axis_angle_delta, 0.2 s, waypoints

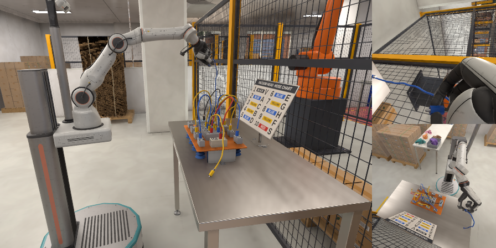R 878 40 1324, 70 -18 -69, 22 98 -3, 0, tips 18 52 153, 26 79 158, 9 65 89, -15 62 79, -31 60 72. Base. Camera 205 -1385 1368, 31 91 -28, 95 -32 -1

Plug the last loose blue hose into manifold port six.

position: 9.2 -1.0 -2.0; rotation: 0.42 -0.36 -0.83 13.9; gripper: 0.0; thumb: 0.7 2.2 -1.1; index: 0.4 -2.4 -1.5; middle: 0.0 -0.1 0.0; ring: 0.0 0.0 0.0; little: 0.0 0.0 0.0
base: 0.0 0.0 0.0
